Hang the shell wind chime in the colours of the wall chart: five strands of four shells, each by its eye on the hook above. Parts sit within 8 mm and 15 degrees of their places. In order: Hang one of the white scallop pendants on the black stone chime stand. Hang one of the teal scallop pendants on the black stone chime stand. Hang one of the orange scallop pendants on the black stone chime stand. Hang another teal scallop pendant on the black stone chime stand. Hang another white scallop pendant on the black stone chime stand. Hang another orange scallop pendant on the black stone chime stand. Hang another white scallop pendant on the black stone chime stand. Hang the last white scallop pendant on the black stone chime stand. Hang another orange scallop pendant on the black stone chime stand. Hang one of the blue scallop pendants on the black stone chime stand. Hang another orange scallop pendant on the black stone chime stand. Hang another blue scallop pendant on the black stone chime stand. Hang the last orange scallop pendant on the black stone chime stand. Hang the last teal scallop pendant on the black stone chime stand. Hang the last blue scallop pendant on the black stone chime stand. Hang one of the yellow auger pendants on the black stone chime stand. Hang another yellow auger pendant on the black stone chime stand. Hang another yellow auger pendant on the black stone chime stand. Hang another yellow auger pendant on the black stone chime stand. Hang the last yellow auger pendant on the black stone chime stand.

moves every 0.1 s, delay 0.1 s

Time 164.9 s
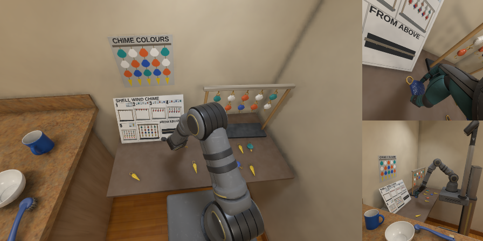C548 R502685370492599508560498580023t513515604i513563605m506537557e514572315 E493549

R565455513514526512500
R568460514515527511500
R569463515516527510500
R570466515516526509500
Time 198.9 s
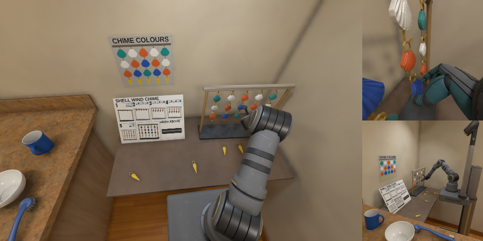C548 R605663402499569573600498504022t513515605i513564605m506537557e558576316 E493549

R500503510
hold
R499501503
hold
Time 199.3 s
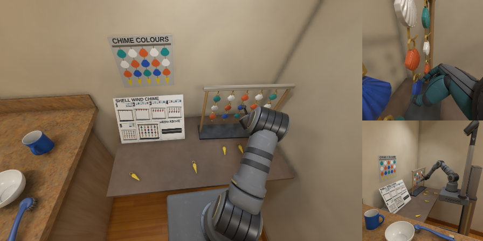C548 R605663405499567574600498504022t513515605i513564605m506537557e558579317 E493549

hold
hold
Rt500503500i500497500
Rt500501500i500499500
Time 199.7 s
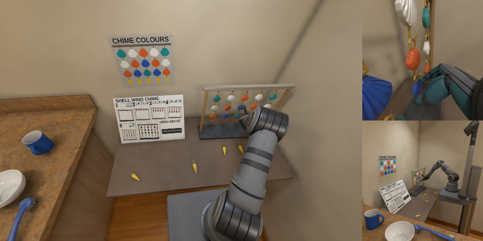C548 R605664405499567574600498504022t513515605i513564605m506537557e558579317 E493549

Rt500499500i500501500
Rt500499500i500501500
Rt500498500i500502500
Rt500497500i500503500
Rt500494500i500506500m500500501
